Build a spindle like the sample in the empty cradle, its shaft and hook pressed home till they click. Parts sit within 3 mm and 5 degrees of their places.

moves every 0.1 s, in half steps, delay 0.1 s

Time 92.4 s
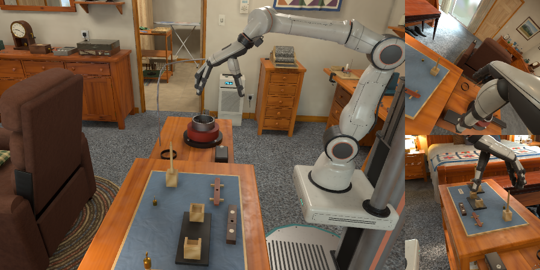C527 R518580510500600500400500510136t521485675i530648677m506649678r482650673l460647646e649534486

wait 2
Ri501500500m501500500r500485502l500497502
Ri503500500m502500500r501441491l502469509
Rm503500500r502416458l509424494
Ri503501500r503428424l511413455
Rr501466433l506444432
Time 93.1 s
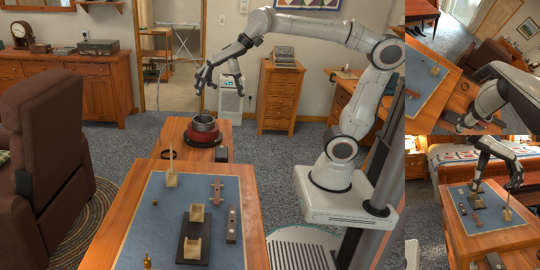C527 R518580510500600500400500510136t521485675i533649677m508649678r484563631l468571639e649534486

Rr501494464l502483451
Rl501501480
Ri500499500r501501497l501501493
R504508487t500506502i500494501m500494500l501501495
R505520467t500511502i500489501m500488500l500501496
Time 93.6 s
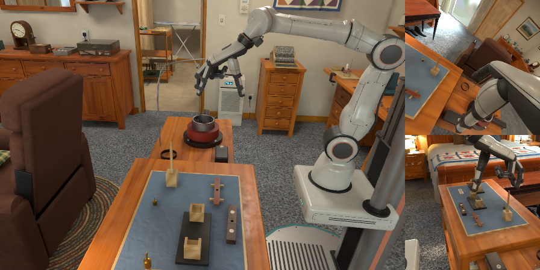C527 R518580509500600500400500510136t521485675i534643679m509648678r486557594l470555586e649534486

R507536442t500511501i500492499m500488500
R510548420t500511500i500496498m500488500
R512558409t500509499i500495498m500488500
R513560404t500511500i500490500m500488500
R512560406t500512500i500488500m500488500
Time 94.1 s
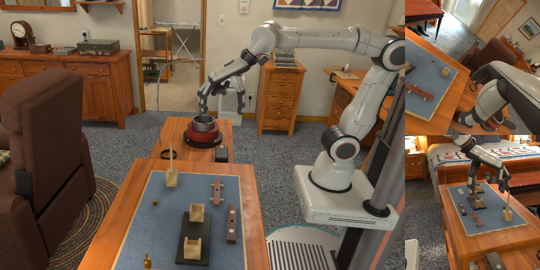C527 R521594488501600501400500510104t522503677i533630678m509627678r486557594l469555585e656536490

R513560404t500512500i500487500m500488500
R512558406497500500500t500511500i500488500m500488500
R513560404t500510500i500488500m500488500
R513560407t500510500i500488500m500488500
R513560407t500509500i500488500m500488500
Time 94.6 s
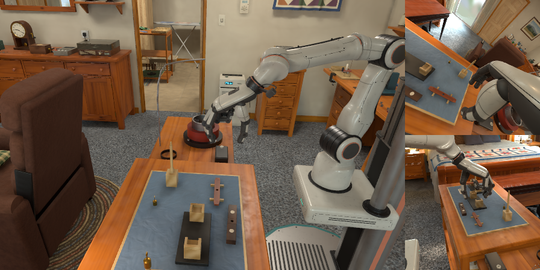C527 R524610463500600501401500510068t522520677i533610678m509609678r486557594l469555585e654535496

R512560406t500509500i500490500m500495500
R511562407t500509500i500495500m500495500
R512560409t500503499m500497499
R513562407t501516497i499491498m500489497r500500497l501501497
R512560409t500502500i500499500m500499500r500499500l501500500
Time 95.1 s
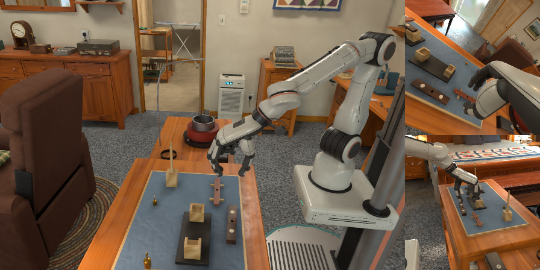C527 R526627437500600501401500510045t522532676i533599678m508598677r486558593l470555584e641533494

R512558412t500510499i500495499m500496499r500500499l501500499
R510546429t499495502i501504501m500505502r500500502l500500502
R506534449l500500501
R503518473
R502504491
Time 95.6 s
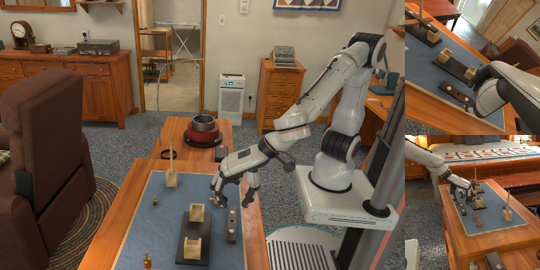C527 R528638420500600501401500510044t521534677i534599678m509600678r486557594l470555585e631533486

R501498501
R500498503499502499500
hold
Rt500501500i500499500m500498500
R499510504499500501500
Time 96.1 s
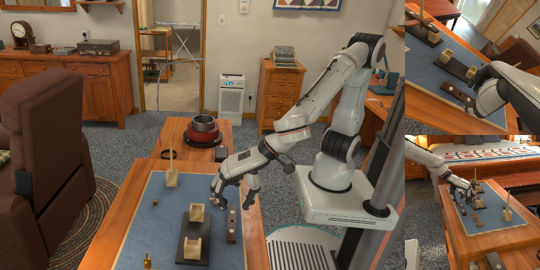C527 R528638419500600500401500511045t521534677i534599678m509600678r486557594l470555585e630533485

R495530509t500503500m500499500
R493544510499502501500m500499500
R497548506t500506499i500498500m500497499r500500499l500500499
R500540503t500501500m500498500r500499500l501500500
R500522503t500505499m500498500r500500499l501500499
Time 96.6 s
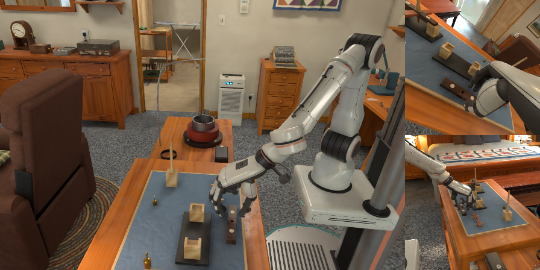C527 R527649420500600500401500512037t521538677i534597678m508596678r486557593l470555584e627534482

R500508503t500499500i500498500r500500501l501500500
R501502501i500499500
R501500501
hold
Rt500504500i500495500m500495500
hold
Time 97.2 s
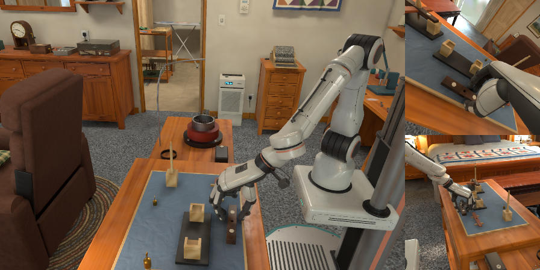C527 R527650421499600500401499512036t521538677i534596678m508595678r486557594l470555584e626534482

Rt500504500i500495500m500495500
Rt500504500i500495500m500495500
Rt500504500i500495500m501495500
Rt500499500i500495500m501500500
Rt500504499i500499499m500499499r500500499
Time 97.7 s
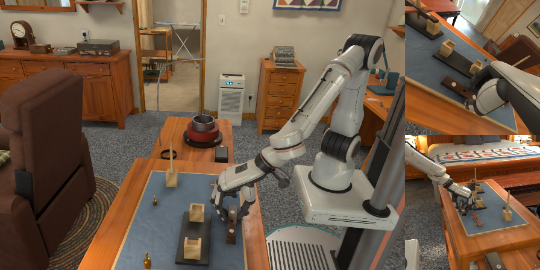C527 R527650421499600500401499512025t521542677i534588678m509588678r486557594l470555584e626534482

Rt501510497i499497499m499496498r500500496l500501497
Rt502517495i499495498m499493497l501500496
Rr500500496l501501496
Ri499493498m500492498r500500496l501501496
Rt501513497i499492498m500492497r500500496
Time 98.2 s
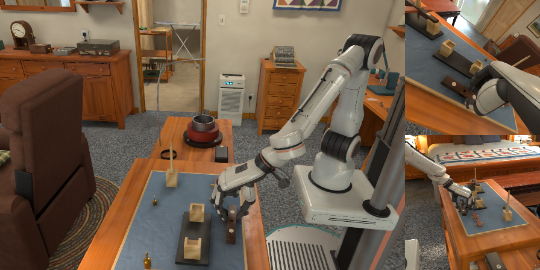C527 R527650421499600500401499512023t522544676i534589678m509589678r486557589l470556580e626534482

Rr500501496l500501497
Rr500501496l500501497
hold
Rt501515496i499494498r500501496l500501497
hold
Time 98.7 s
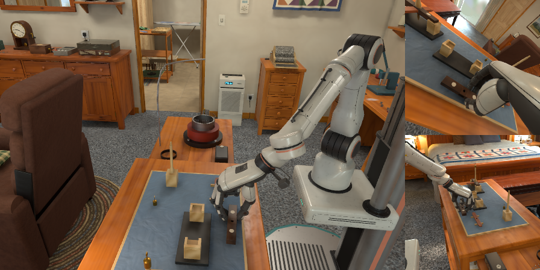C527 R527650421499600500401499512023t522543676i534588678m509588678r486558584l470558576e626534482

R502496504
Rr499502498l500501498
hold
hold
R496474499t501519495i498491498m499491497r500501500
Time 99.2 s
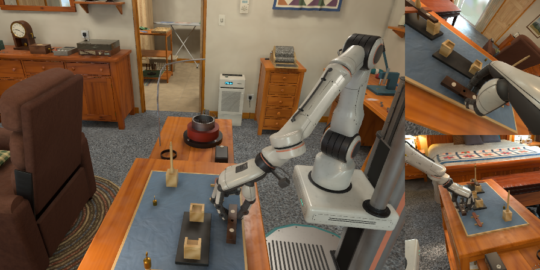C527 R527650421499600500401499512023t522543676i534588678m509588678r486560580l469559572e627534482

R487450496501498499500t503532489i497485495m499485494l501499501
R464432486501496493500t504541483i497480492m499481491
R438428474501496487500i497479492m499480491
R419430465501496484500t504541483i497478492m499479490r499501499l500501500
R413442462502494483500l500501499
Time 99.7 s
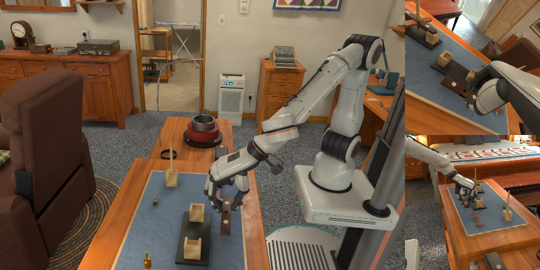C527 R518635416506600500401506510021t521545676i534588678m509588678r486560580l469559573e620535478

R409458461502494483500
R413476465501494484500
R441502476500496492500
R472520489500498497500
R493516499
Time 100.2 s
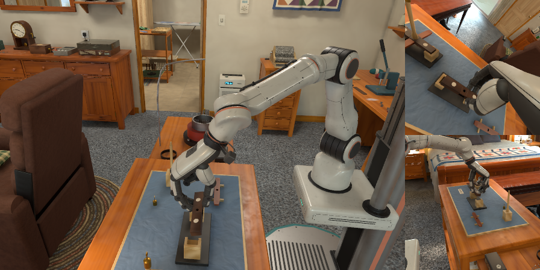C527 R498630408521598503402521506021t521545676i534587678m509588678r485561580l469560572e601543466

R499504501
hold
hold
hold
R506504500497500503500
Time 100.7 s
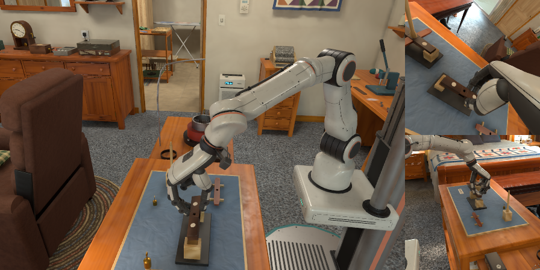C527 R498631407520598503402520506021t521545676i534587678m509588678r485561580l469560572e601543466

R507510498499502504500
R506512500
R503508500
R503506500
R501502499
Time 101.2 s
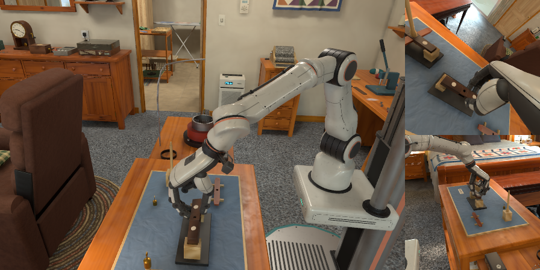C527 R498634407518598502402518506021t521545676i534587678m509588678r485561580l469560572e602543466

R501502501494500500500
R500502503490502502500
R497502503492502500500
R497502503497500503500
R503504503501500514500
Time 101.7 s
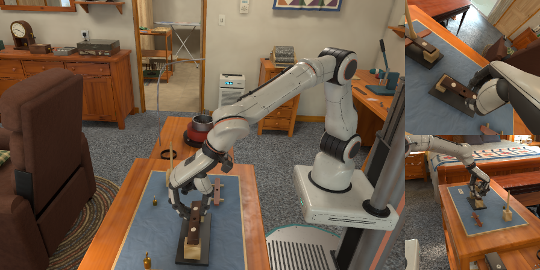C527 R498635407518598498402518506021t521545676i534587678m509588678r485561580l469560572e602543467

R510506501501500525500
R514508502500500527500
R514508502500500524500
R510504501501500514500
hold
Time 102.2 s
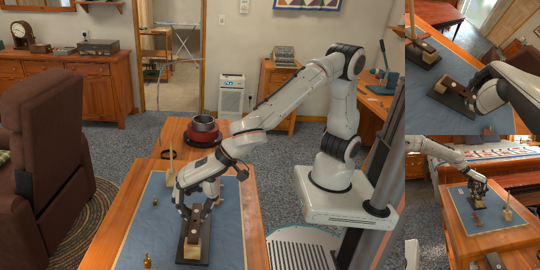C527 R499638407498600498400498507021t521545676i534587678m509587678r485561580l469560572e610539470

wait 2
Rt502522494i498489497m499489496
Rt500499500i500499500m500499500
Ri500501500m500501500
Rt500499500i500501500m500501500
Rt500499499i500502499m500502499
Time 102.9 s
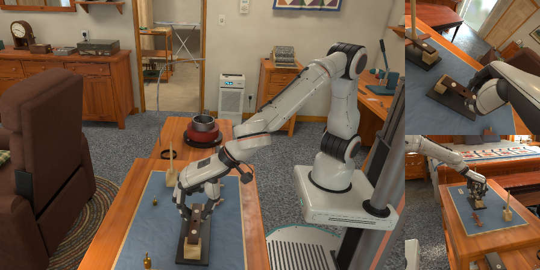C527 R499638407497600499400497507025t521542676i534589678m509589678r485561580l469560572e610539470

Rt500498500i500502500m500502500
Rt500492500i500508500m500508500r500497504l501497503
Rt500493500i499508500m500508500r501496505l500498504
Rt500496500i499505500m500505500r500498509l501497508
Ri500501500r500499506l501499504
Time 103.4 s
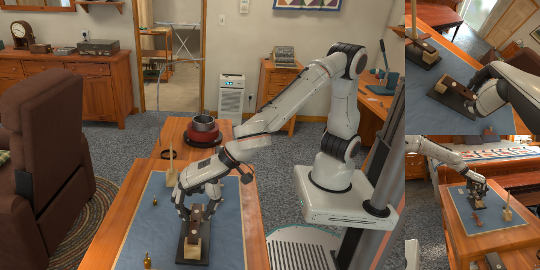C527 R499638407498600499400498506041t521535676i534597678m509598678r486558584l469557575e610539470

R503486503l502497505
R502466504r500500503l501499504
R508448521t501502500i500498500m500499500r500500505l501500505
R517444547t501507499i499496499m500497499r500500502l500501501
R525450574t500501500i500499500m500499500r500500502l500501502
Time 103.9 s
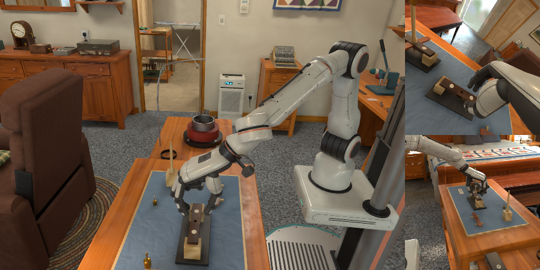C527 R500630410497600499400497506039t521537676i534596678m509597678r486557592l470555584e615537475

R530464586501498499500r500500501l500500501
R533480595
R533498595501500496500r500500501
R532512596
R530526592
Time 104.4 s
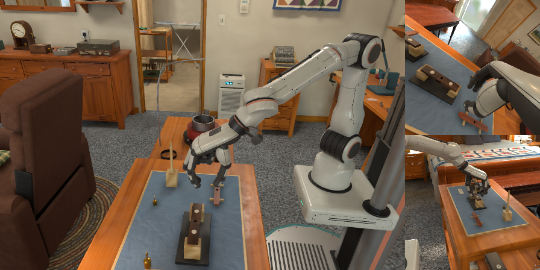C527 R508625433499600499400499506037t521537676i534596678m509596678r486557594l470555585e630533487

R530538586
R527546578503500497500
R522542563
R517532544
R510518525
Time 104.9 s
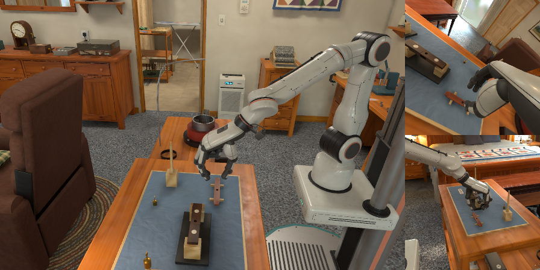C527 R515636453500600499400500505037t521537676i534596678m509596678r486557594l470555585e638533491

R503508511
hold
hold
hold
R503520500501500501500i500499500m500499500
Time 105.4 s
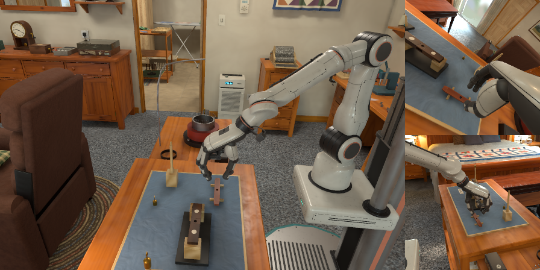C527 R516637455500600500400500505037t521537676i534596678m509596678r486557594l470555585e638533491

R504542498t500505499i499497499m500497499r500500498l501500498
R504554498t500504500i500496500m500496500r500499500l501500500
R503552500t500499500i499500500m499500500r500500501
R503538500500500503500t500502500i500498500m500498500r500501500l500501500
R501520501t500500501i500499500r500501500l500500501
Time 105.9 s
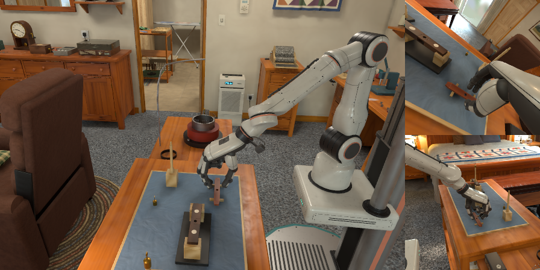C527 R516649455500600501400500505033t521539676i533593678m509594678r486557594l470555585e633533489

R501504501t500502500l500500499
Rt501507498i500496499m500496499r500500497l500500497
Rt500502500i500499500m500499500r500499500l501500500
Rt500505499i500498499m500498499r500500498l500500499
Rt499500502i500498501m500497501r500500502l500500502
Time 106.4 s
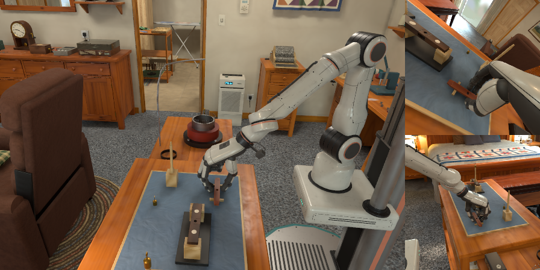C527 R516650455499600501400499505024t522544676i533590677m509590677r486557592l470556583e633533489

Rt500502501i500497501
Rt500501501m500497501
Rt500505500i500495500m500495500
Rt500505500i500494500m500495500
Rt500501500i500494500m500499500
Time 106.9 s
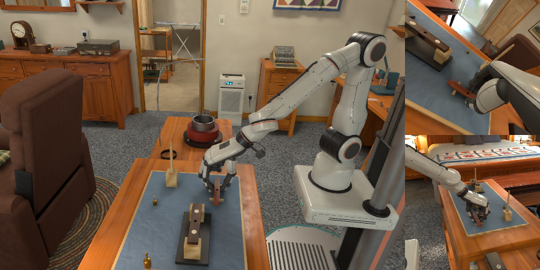C527 R516650455499600501400499505018t522547677i534586679m509585678r486557593l469556584e633533489

Rt500506498i500497499m500498499l501500499
Rt501512496i499496497m500496497r500500496l501501496
Rt502517495i499494497m500493497
Rr500500496l501501496
Ri499492498r500500496l501501497
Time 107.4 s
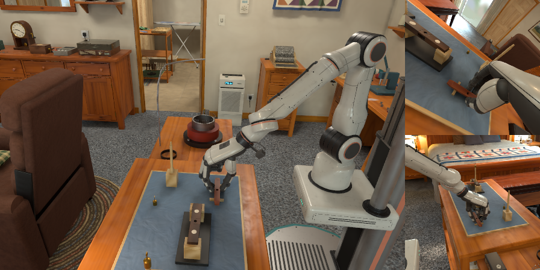C527 R516650455499600501400499505015t522548676i534585678m509585678r486557590l470557581e633533489

Rr500500496l501501497
Rr500501496l500501497
Rr500501496l500500497
R499496501t502519494i498490497m499491496r500501496l500500497
R497476497500496500500t504532488i497484494m498484493l500501497
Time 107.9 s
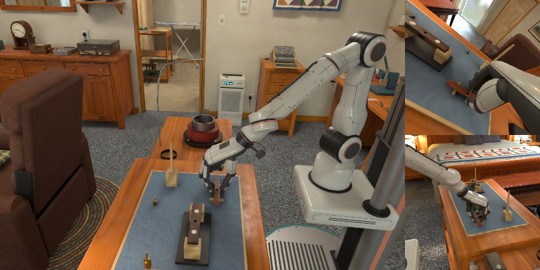C527 R516650455499600501400499505015t522548677i534584678m509585678r486558584l470558576e633533489

R491454492500492500500t505541482i496479492m498480490r499501497
R479434481500482500500t505541482r499502498l500501498
R467430468500472500500t505542481m499480490r499502498
R461438460500466500500t505541482i496479492
R460450458500462500500r500502499
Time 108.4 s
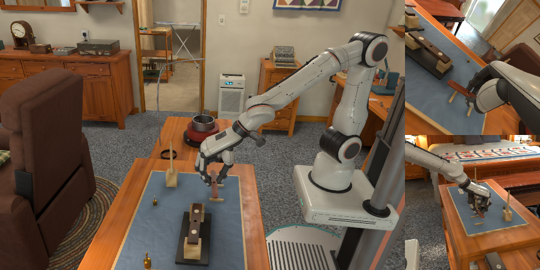C527 R511637449499600501401499489013t522550676i534584678m508584678r486560580l469559573e633533489

R460462458500462500500
R460474461497464500500
R460482461497464500500
R461486460497464500500
R461490457497464500500
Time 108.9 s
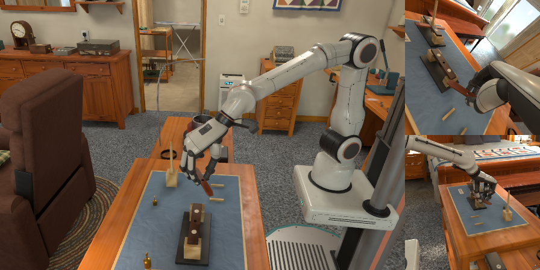C527 R500628438499600501411500455013t522549676i534584678m508584678r486561580l469559573e620535485

R461492460499464501500
R460494461499464501500
R461494460497464500500
R461496460497464500500i495478491
R461496460497464500500
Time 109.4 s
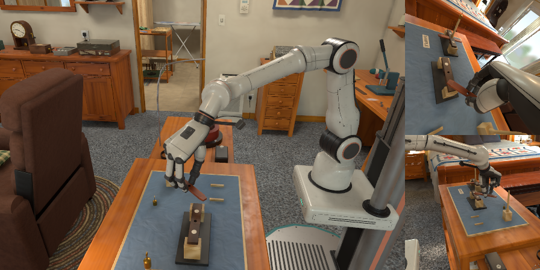C527 R489626426499600501431500427013t522549676i534584678m508584678r486561580l469559573e603540480

R462498458497464500500
R462502458497464500500
R462508458497464500500
R464512459497464500500
R464522459499464499500
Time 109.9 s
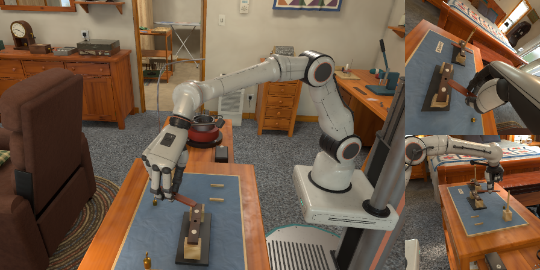C527 R478627414499600500460500408013t522549676i533584678m508584677r486561580l469559573e583551475

R461530460499464499500
R464542462499466501500
R473546465499470501500
R493536475499478501500
R512518487497488500500
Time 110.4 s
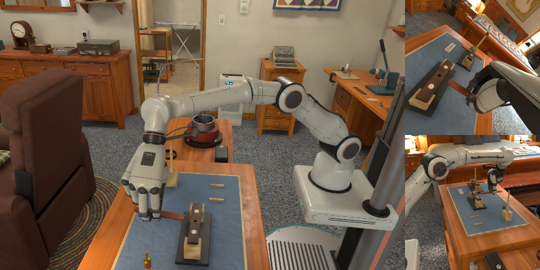C527 R469637403499600500491500400013t522549676i533584678m508584677r486561580l469559573e565571468

R517502496
R508500500500500500500
hold
hold
R507494501497496497500
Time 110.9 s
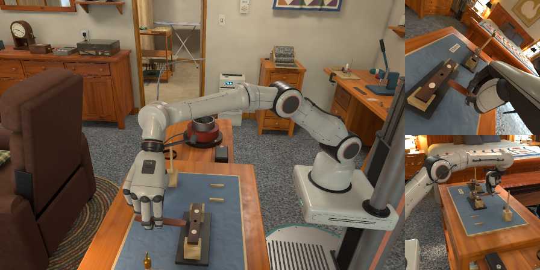C527 R471639402499600500494500400013t522549676i533584678m508584677r486561580l469559573e566571467

R511492499496494496500
R514494499497496497500
R514498499
R514498502
R514498502
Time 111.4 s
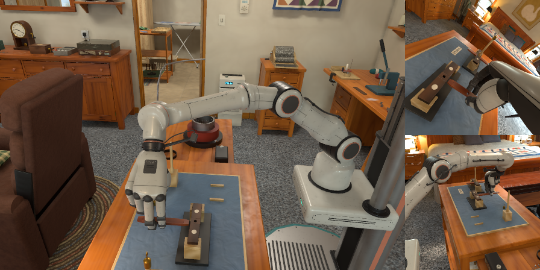C527 R473638401501600498497498400013t522549676i533584678m508584677r486561580l469559573e567569468

Rt504541482
hold
hold
R513496501500498500500
R524496500
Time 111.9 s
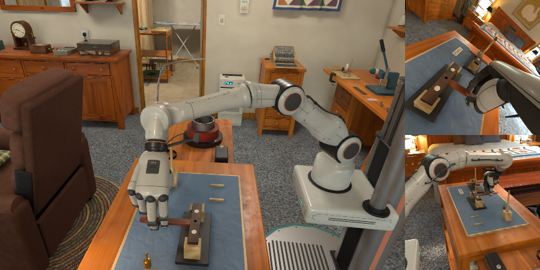C527 R475638401501600498497498400013t521550676i533584678m508584677r486561580l469559573e568568468

R535496500
R543498501
R547496499
R547496499
R535496500
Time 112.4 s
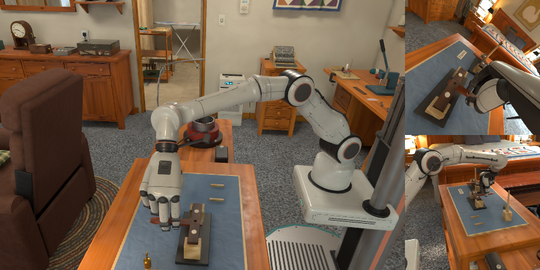C527 R485638401501600498498498400013t521550676i533584678m508584677r486561580l469559573e577558469

R521498500t503531488i498483494m500485493
R510498501t501511497i499494498m500495498
Rt500499500i500501500m500501500
Rt500499500
Rt500499500i500502500m500502500
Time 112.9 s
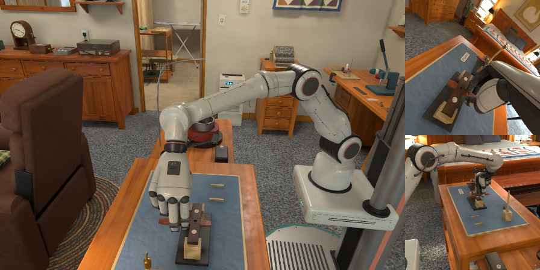C527 R489638400501600498498498400017t521547677i533586678m508585678r486561580l469559573e579556470

Rt500499500i500502500m500502500
Rt500495500i500505500m500505500r500499502l500499502
Rt500494500m500505500r500500505l500498505
Rt500496500m500503500r500497508l500498504
Rt500499500i501500500r500499504l501498508
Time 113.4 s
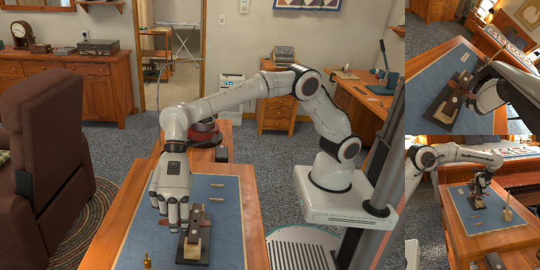C527 R489638400501600498498498400028t521542677i533591678m508591678r486561583l469557576e579556470

R500498503r500496506
R487498502r500497505l501499506
R473498503
R468498503r500500503
R472498504r500501502
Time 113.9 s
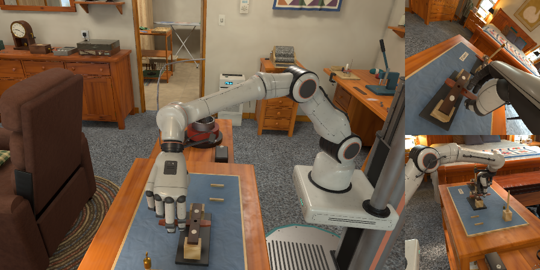C527 R485638401501600498498498400028t521542677i534590678m508591678r486556592l470555584e575560469

R482498502m501500500
R490498502
hold
Rl500500501
Rt500503500i500496500m500497500
